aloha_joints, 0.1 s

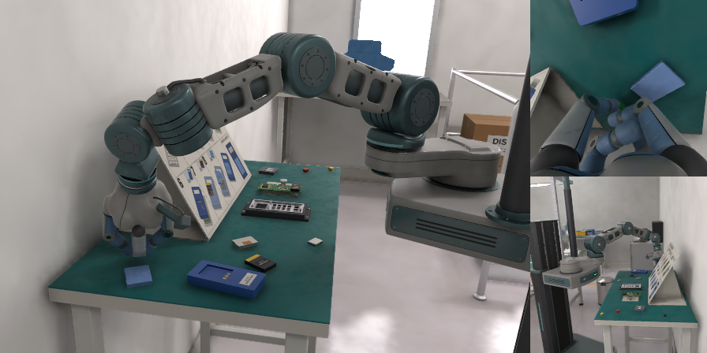R joints -47 -19 65 54 49 59 -22, 505 488 27, 31 -26 -91, 69 72 3, 10, tips 0 -11 157, -10 0 139, 0 18 159, 23 0 98. Torso joints 572. Base. Camera -94 1029 429, 50 -81 -32, -84 -54 3
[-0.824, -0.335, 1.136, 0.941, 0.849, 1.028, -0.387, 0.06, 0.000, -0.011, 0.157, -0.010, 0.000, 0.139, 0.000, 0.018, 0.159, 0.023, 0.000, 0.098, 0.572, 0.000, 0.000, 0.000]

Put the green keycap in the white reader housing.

[-0.771, -0.366, 1.106, 0.963, 0.754, 1.073, -0.242, 0.00, 0.000, -0.011, 0.156, -0.011, 0.000, 0.138, 0.000, 0.012, 0.157, 0.023, 0.000, 0.099, 0.572, 0.000, 0.000, 0.000]
